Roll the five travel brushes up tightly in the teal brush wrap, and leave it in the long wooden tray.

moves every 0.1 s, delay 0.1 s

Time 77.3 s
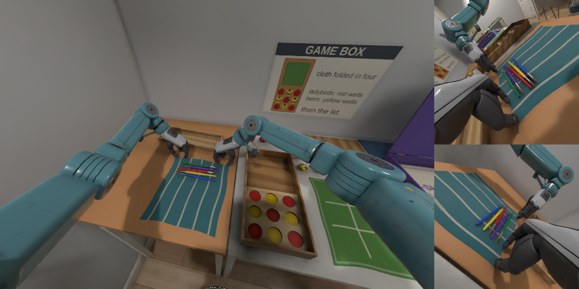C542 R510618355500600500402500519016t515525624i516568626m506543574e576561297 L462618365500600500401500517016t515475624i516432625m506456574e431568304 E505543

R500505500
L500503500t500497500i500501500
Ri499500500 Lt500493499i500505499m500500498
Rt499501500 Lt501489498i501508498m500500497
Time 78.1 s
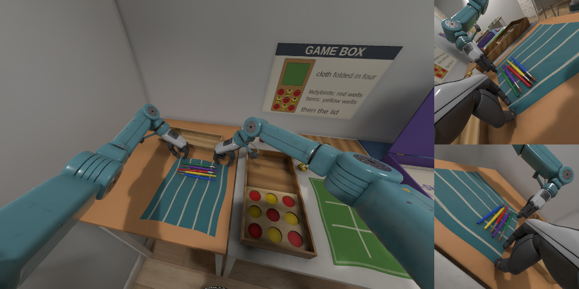C542 R510619355500600500402500519014t515526624i515567625m506543574e576562297 L462619365500600500401500517002t516465622i516439623m507456570e432569304 E505543

R499503500 L501502500t500497500i500504500m500500497
R498504501t500504500i501494500 L502502500t500497499i500504499m500500497
R498504501t500504500i501494500 L502502500t500496499i500504499m500500497
R498504500t500504500i501494500 L502502500i500504499m500500497
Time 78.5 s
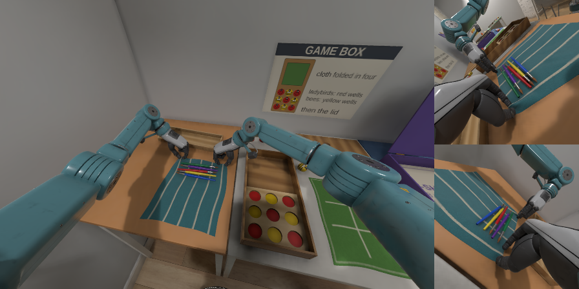C542 R509619356499600500402499519006t515531624i516562626m506543574e575562297 L463619365500600500401500517000t516461622i516443623m507456566e432569304 E505543

R499504500t500504500i501493500 L503501499
R498504500t500504500i501493500 L503501499i500502500m500499498
R498504500t500504500i501492499 L503501500t500498500
R498504500t500504500i501492499 L503501500i500502500
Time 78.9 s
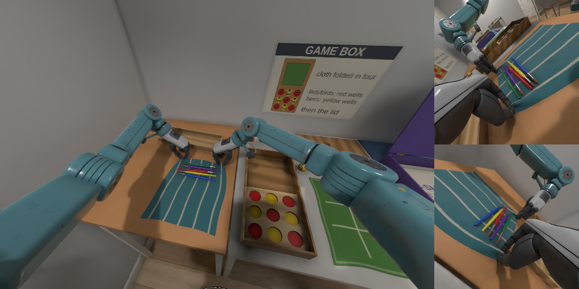C542 R508618356499600500402499520000t515535625i516556626m506543574e574562297 L464619365500600500401500517000t516460622i517445623m507455563e432569304 E505543

Rt500505500i501492498 L503501500t500497500
R499504500t500505500 Lt500497499i500503499
R498504500i501495499 L502502500t500496499
R499504500t501506498m500500499
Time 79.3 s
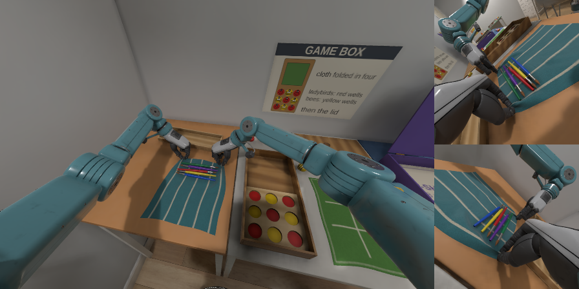C542 R507618356500600500402500519000t515537625i517552626m506543574e573562298 L465619365500600500401500517000t516460622i517445623m507455563e432570304 E505543

R500503500t501511496i502490496m500500497 L500500500
R500500499t501515495i502487495 L500497500
R500495498t501516495m500500497 L500493499
R500489497m500500497 L499488497
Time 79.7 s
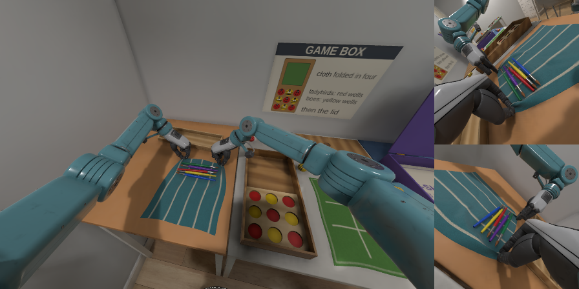C542 R507618355500600500402500519000t515536625i517549625m506544571e573561297 L465618364500600500401500517000t516459622i516445623m507455563e432570303 E505543

R499487496m500500497 L499488496
Rm500500497 L499493497
Rm500500497 L500498499
Rm500500497
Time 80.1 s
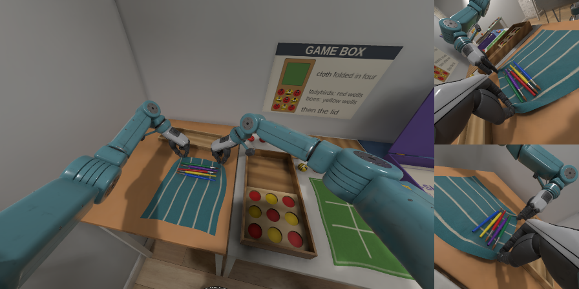C542 R507614355500600500402500519000t515537625i517550625m506544567e575560297 L465614363500600500401500517000t516459622i516445623m507455563e430571302 E505543

R500500500m500500497
Rm500500497
Rm500501498
R500499499 L500499499
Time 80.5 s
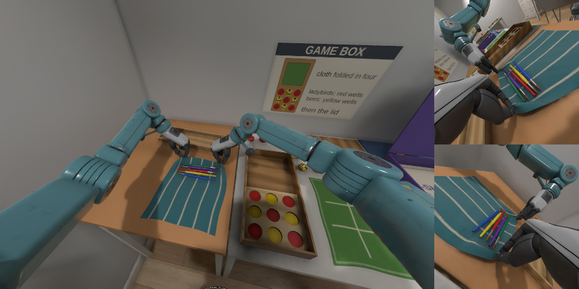C542 R507614355500600500402500519000t515537625i517550625m506544564e575560297 L465614363500600500401500517000t516459622i516445623m507455563e430571302 E505543

R498494492m500501499 L498494492
R497489484 L496489484
R496486479e518492498 L495487479
R495487478e517491498 L495487478
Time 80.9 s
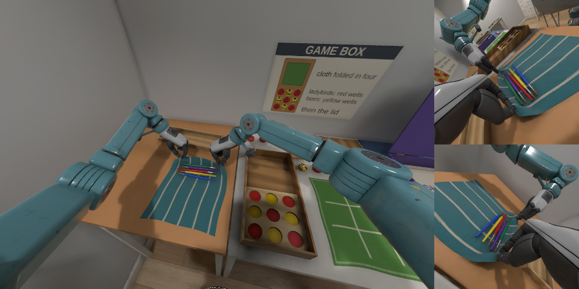C542 R505611349500600500402500519000t515537625i517550625m506545563e580558297 L464611358500600501401500517000t516459622i516445623m507455563e425576299 E505543

R495492476 L495492476
R494497474 L494497474
R495501476 L494502475e481512483
R495505478 L495505478e479508485
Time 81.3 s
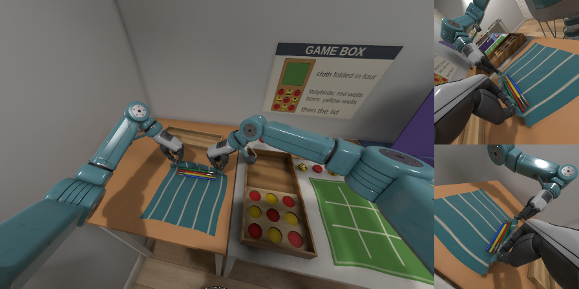C542 R503609339500600500402500520000t515537625i517550625m506545563e586557296 L461609348500600501401499517000t516459622i516445623m507455563e418582292 E505543

R495509480 L496509481e483507486
R496511482 L496511483
R497511486 L497511486
R497512489 L498511489
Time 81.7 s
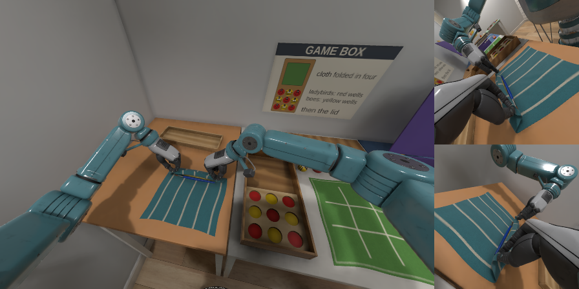C542 R502613331500600500402500520000t515537625i517550625m506545563e588559294 L460613340500600500401500517000t516459622i516445623m507455563e412585286 E505543

R498512493 L499512493
R499511495 L499512495
R500507497 L499508497
R500503499
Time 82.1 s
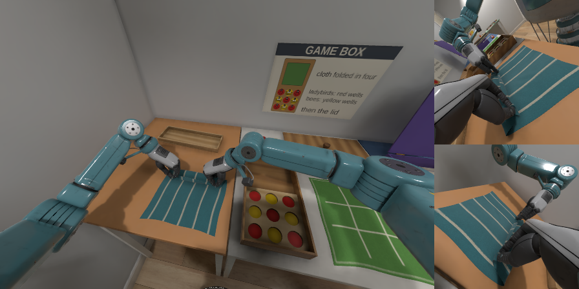C542 R501617329500600500402500519000t515537625i517550625m506545563e588562293 L459617338500600500401500517000t516459622i516445623m507455563e411587283 E505543

hold
hold
hold
Rt501514496i501491497m500500501 Lt500498500i500502500m500500501
Rt501504498i500502500m500499505 Lt500505501i500496501m500502503
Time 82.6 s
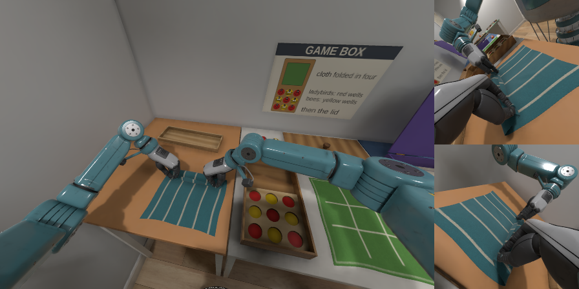C542 R501617329500600500402500519000t515537625i517550625m506545563e588562293 L459617338500600500401500517000t516459622i516445623m507455563e411587283 E505543

R501500500t501492499i499514500m500499509 Lt499513502i499490502m500500506
Rt501489499i499517500m500501507 Lt499515502i499488502m500501506
Rt500488500i498517499m500500506
Rt500494500i499509500m500500502 L499500500t500505500m499500502
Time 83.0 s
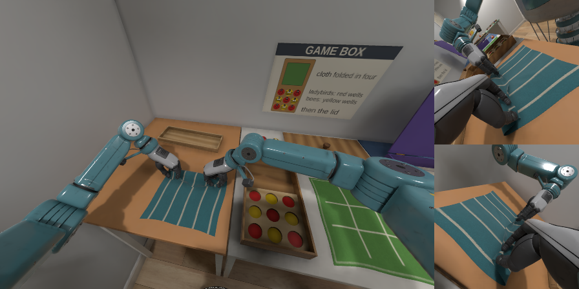C542 R501617329500600500402500519012t515527624i516565625m506545572e588562293 L459617338500600500401500517013t515473625i516433626m507457570e411587283 E505543

Rm500500501 Lm499500502
Rm500499501 Lm500500502
L500500500m500500502
Lm500500502
R502499500 L498499501m500500502
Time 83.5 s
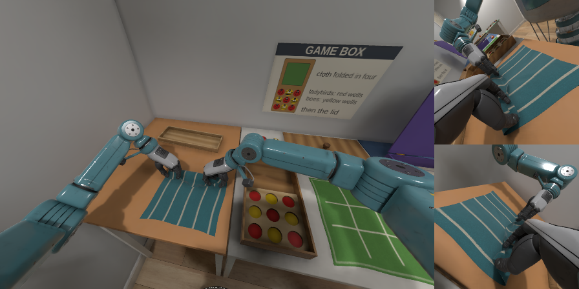C542 R501617329500600500402500519015t515525624i515568625m506543574e588562293 L459617338500600500401500517015t515475624i515432626m506457572e411587283 E505543

R506498499 L494498501m500500502
R508497499 L492497501
R506495499 L493495501
R502489495 L495489497
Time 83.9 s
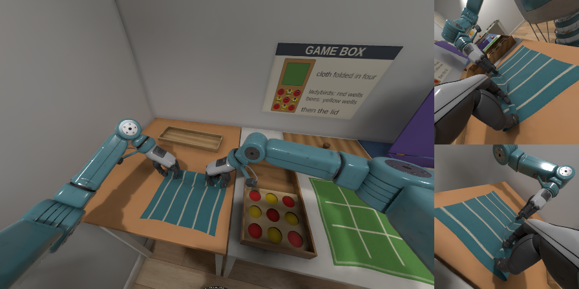C542 R504616329500600500402500519015t515525624i515568625m506543574e591561293 L456616338500600500401500517015t515475624i515432626m506457574e409586283 E505543

R499481488500501500500 L497481490500499500500
R494481476500502500500e507488501 L496481476500498500500
R489488461500504500500 L493487461500496500500
R486494452500505500500 L491494451499496500500
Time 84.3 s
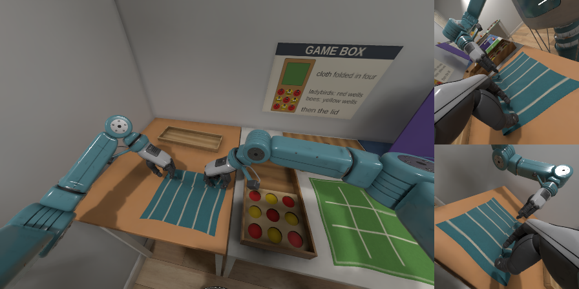C542 R501609319500600500403500522015t515525624i515568625m506543574e593557292 L454609329500600501401500514015t515475624i515432626m506457574e403587277 E505543

R486496448500505500500 L490496448499496500500
R486498449499504500500 L491498448499495500500
R486501449499505500500 L491501448499495500500
R488507459500504500500 L493508458499497499500e483502458
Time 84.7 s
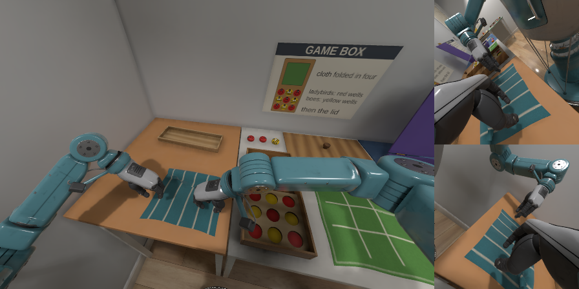C542 R496608297500600501404500529015t515525624i515568625m506543574e592561292 L450608307499600500400499507015t515475624i515432626m506457574e391588258 E505543

R493516475 L496517476e494505469
R497518490 L498518490
R499512497499500500500 L499512497500500500500
R500506499 L500505499
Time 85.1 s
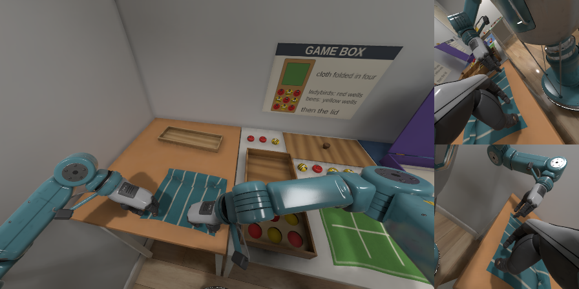C542 R494614290500600500405500531015t515525624i515568625m506543574e590567291 L449614300500600500400500506015t515475624i515432626m506457574e390590249 E505543

R500502500 L500502500
hold
hold
hold
R504502500 L497503501
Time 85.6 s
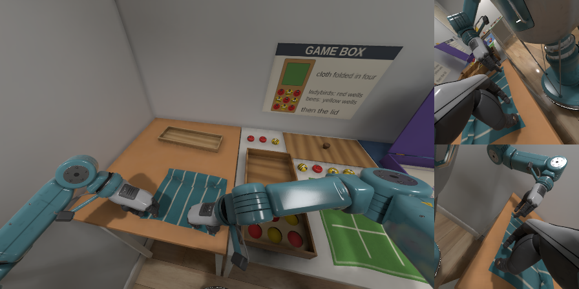C542 R494615290500600500405500531015t515525624i515568625m506543574e590567291 L449615300500600500400500506015t515475624i515432626m506457574e390590249 E505543

R508505500500501500500 L495506502
R507508500 L496509502
R503510499 L499509501
R500509500 L500508500
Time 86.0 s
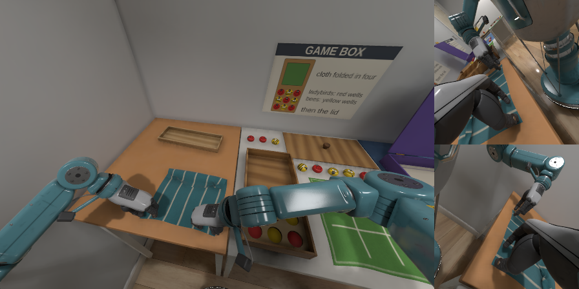C542 R496618290500600500405500532015t515525624i515568625m506543574e592569289 L448618301500600500400500506015t515475624i515432626m506457574e390590247 E505543

R499506500 L500506500
R500503500
R500503500
hold
hold
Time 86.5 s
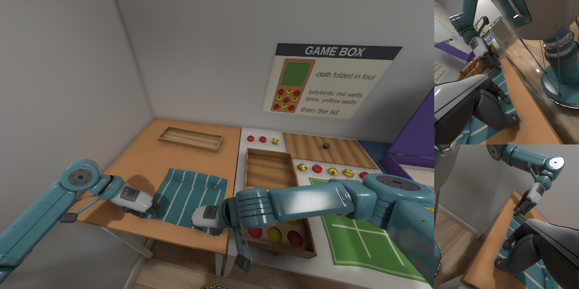C542 R496619291500600500405500532015t515525624i515568625m506543574e592569289 L448619301500600500400500506015t515475624i515432626m506457574e390591247 E505543

Rt500505500i500496500 L500503500t500496500i500505500
R499503500 L501503500
R498503501i500495500 L502503500t500496500i500506500
R498503501t500504500i500495500 L502503500t500496500i500506499
R498503501t500504500i500495500 L502503500t500496500i501506499
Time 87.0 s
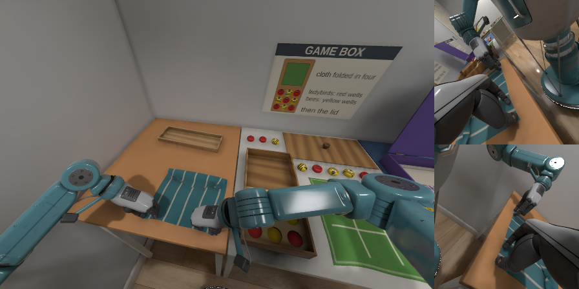C542 R495619291499600500405499532009t515529624i515564626m506543574e591569289 L449619301501600500400501506010t515471624i515436626m506457574e390591248 E505543

R498503501t500504500i500494500 L502503500i501506500
R498503501t500504500i501494500 L502503500t500496500
R498503501t500504500i501494500 L502503500t500496500i500505500
R498503501t500504500i501493500 L502503500t500496500i501506500
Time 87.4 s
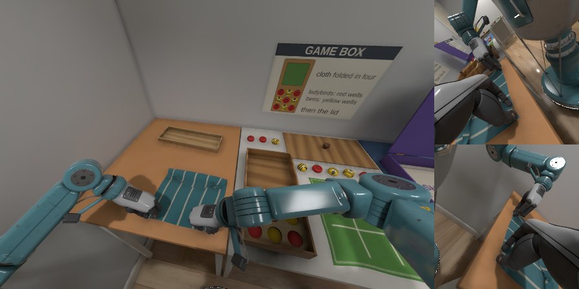C542 R494619291499600500405499532002t515534624i516559626m506543574e590570290 L450619301501600500400501506002t515467624i516442626m506457574e391591248 E505543

R498503501t500504500i501493499 L502503500t500496500i501506500
R498504500t500504500i501493498 L502503500t500496500i501506499
R499503500t500504500i501493498 Lt500496500i501507498
Rt500505500 Lt500496500
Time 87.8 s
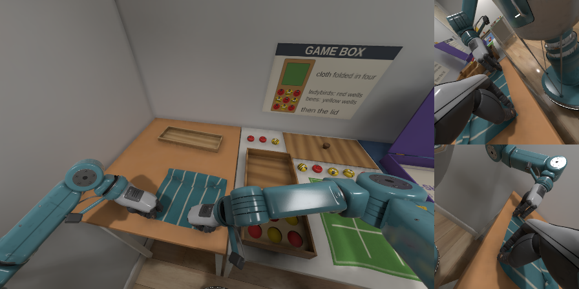C542 R493619291499600500405499532000t515538625i517552625m506543574e589570290 L451619301500600500400500506000t515463624i517448626m506457574e391592249 E505543

Rt500506500 Lt500499500i500502500
R500500500t500504499i500498500 L500500500t501495498i501506498m500500499
R500497499t501508497i501493498m500500499 L500496499t501490497i502511497m500500497
R499491498t501512496i502488496m500500497e499493504 L499490497t501487496i502512496
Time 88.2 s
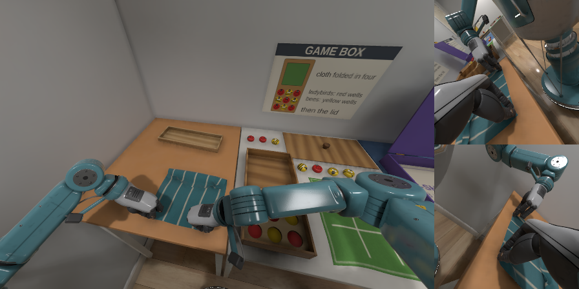C542 R493618291500600500405500532000t515539625i516552626m506543574e589569290 L451618300500600500400500506000t515463625i517450625m506457574e391592249 E505543

R499487496t501514495i502487495 L499487496t501486496m500500497
R499490497m500500497 L499491497i501512495m500500497
Rm500500497 Lm500500497
Rm500500497 Lm500500497
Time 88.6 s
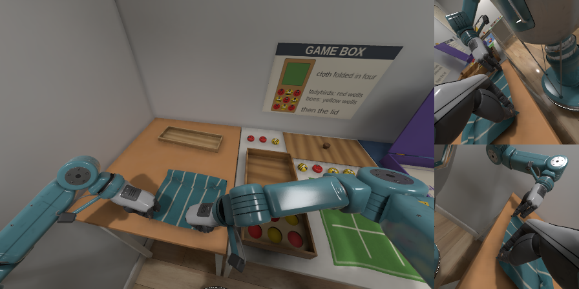C542 R493614290500600500405500532000t515539625i517551626m506543570e588567291 L451614299500600500400500506000t513462625i517450625m506457569e390590249 E505543

Rm500500497 Lm500500497
Rm500500497 Li502511496m500500497
Rm500500497 Lm500500497
Rm500500497 L501500500
